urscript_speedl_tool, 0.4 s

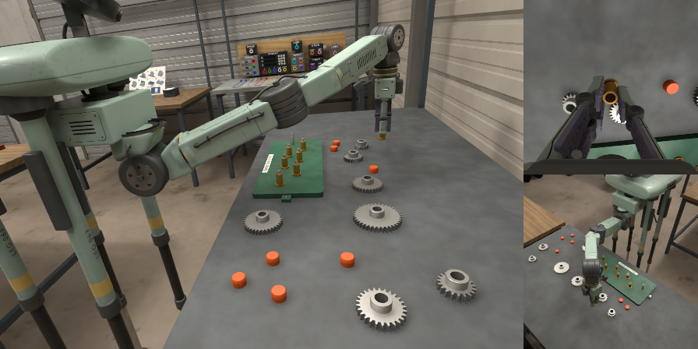R 333 292 907, 0 100 0, -30 0 -95, 16. Base. Camera 387, -5 41 91, 99 11 0

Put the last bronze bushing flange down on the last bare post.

speedl(in_tool([-0.212, -0.054, -0.025, 0.00, 0.00, 0.00]), a=5)
rq_move(238)
set_base([0.000, 0.000, 0.000])
